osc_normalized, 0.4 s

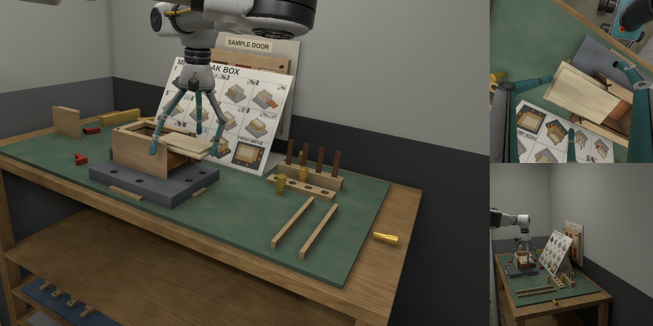R 418 -396 123, 1 0 -100, 34 94 0, 164, tips 0 -50 199, 92 53 195, -94 54 195. Base. Camera -430 -625 456, 92 11 -39, 15 -99 8

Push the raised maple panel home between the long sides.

[0.090, 0.261, 0.003, 0.000, 0.000, 0.000, -0.83, 0.000, 0.065, -0.004, 0.004, 0.006, -0.002, -0.003, -0.001, -0.008, 0.000, 0.000, 0.000]
